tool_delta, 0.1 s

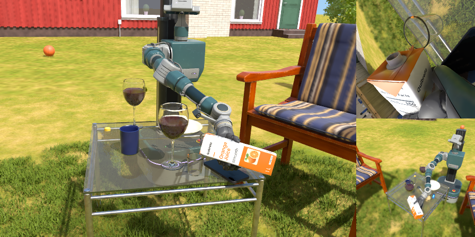R 183 417 903, 29 -22 -93, -25 92 -29, 60, tips 15 10 124, 21 84 125, 4 86 125, -12 85 122, -27 84 109. Camera 973, 1 33 95, 100 -3 0

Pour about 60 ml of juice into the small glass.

R501498501500500501485t502528496i499484499m501490499r500495500l500497500
